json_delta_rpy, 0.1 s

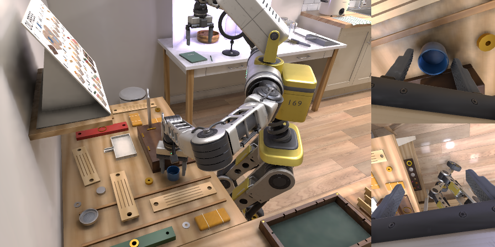R 360 -350 1132, 0 0 -100, -79 -61 0, 110. L 330 272 832, 0 0 -100, 100 8 0, 68. Base. Camera 134 975 1539, 18 -81 -56, -97 -22 2

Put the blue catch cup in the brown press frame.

{"left": {"position": {"x": -0.2, "y": -0.1, "z": -0.4}}}
